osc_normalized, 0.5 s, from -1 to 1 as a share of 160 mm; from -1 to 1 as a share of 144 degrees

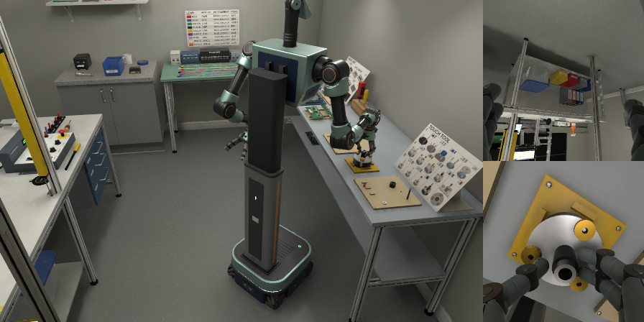R 405 -308 943, 0 0 -100, -11 -99 0, 30, tips 0 -24 146, 12 23 147, -12 23 147. L -28 298 882, -76 10 -65, -14 -99 0, 126, tips 0 75 145, 12 -74 147, -12 -74 147. Base. Camera -1295 -959 1964, 61 58 -54, 68 -73 -1

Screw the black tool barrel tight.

[-0.012, -0.006, 0.006, -0.004, 0.001, 0.421, 0.52, 0.000, 0.000, 0.000, 0.000, 0.000, 0.000, 0.000, 0.000, 0.000, 0.000, 0.000, 0.000, 0.000, 0.000, 0.000, -1.00, 0.000, 0.000, 0.000, 0.000, 0.000, 0.000, 0.000, 0.000, 0.000, 0.000, 0.000, 0.000]
